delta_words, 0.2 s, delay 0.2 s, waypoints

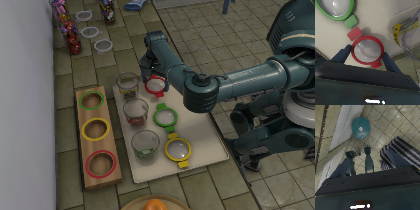R 321 578 1062, 0 100 0, 48 0 88, 110. L -8 723 711, 0 100 -1, -87 0 49, 92. Base. Camera 772, 0 77 64, 100 0 0

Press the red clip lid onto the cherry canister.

R right 0 L up 81 near 46 tipaway 0 close 9 B500500500
